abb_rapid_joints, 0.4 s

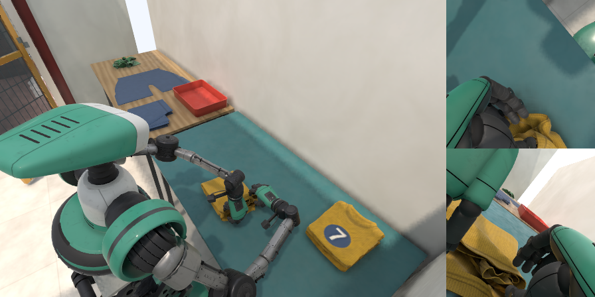R joints 32 35 -20 77 110 -73 -82, 522 -155 847, 10 56 -82, 15 81 57, 25, tips 15 27 124, 21 67 125, 4 67 125, -13 67 122, -27 68 109. L joints 77 -5 -85 77 70 -89 -19, 382 -133 850, 8 54 -84, 14 82 55, 25, tips 15 -26 124, 21 -67 126, 4 -67 125, -13 -67 122, -27 -68 109. Torso joints 248. Base. Camera -8 -547 1717, 50 56 -66, 73 -68 -2
T_ROB_R: MoveAbsJ [31.7,35.2,-20.3,77.0,109.6,-72.8,-81.6], vmax, fine, tool0;
T_ROB_R: g_MoveTo 25.2;
T_ROB_R: Set_thumb [15.1,26.6,124.3];
T_ROB_R: Set_index [21.2,66.9,125.5];
T_ROB_R: Set_middle [3.9,66.7,125.0];
T_ROB_R: Set_ring [-12.6,66.9,121.6];
T_ROB_R: Set_little [-27.2,68.5,109.5];
T_ROB_L: MoveAbsJ [76.5,-5.4,-84.9,76.8,70.3,-88.6,-18.5], vmax, fine, tool0;
T_ROB_L: g_MoveTo 25.4;
T_ROB_L: Set_thumb [15.2,-26.4,124.3];
T_ROB_L: Set_index [21.1,-66.9,125.6];
T_ROB_L: Set_middle [4.3,-66.8,125.0];
T_ROB_L: Set_ring [-12.5,-67.1,121.8];
T_ROB_L: Set_little [-27.4,-68.5,108.9];
Set_torso [247.5];
Set_base [0.0,0.0,0.0];

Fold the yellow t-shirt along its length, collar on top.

T_ROB_R: MoveAbsJ [31.0,37.3,-18.6,77.0,111.2,-74.8,-82.2], vmax, fine, tool0;
T_ROB_R: g_MoveTo 24.3;
T_ROB_R: Set_thumb [15.1,26.4,124.6];
T_ROB_R: Set_index [21.1,66.0,125.4];
T_ROB_R: Set_middle [3.6,66.3,125.0];
T_ROB_R: Set_ring [-13.0,67.1,121.9];
T_ROB_R: Set_little [-27.2,68.7,109.5];
T_ROB_L: MoveAbsJ [79.2,-9.6,-87.0,72.5,73.3,-87.0,-17.9], vmax, fine, tool0;
T_ROB_L: g_MoveTo 24.4;
T_ROB_L: Set_thumb [15.2,-26.5,124.5];
T_ROB_L: Set_index [21.2,-66.1,125.5];
T_ROB_L: Set_middle [4.4,-67.1,124.8];
T_ROB_L: Set_ring [-12.5,-67.2,121.8];
T_ROB_L: Set_little [-27.3,-68.6,108.9];
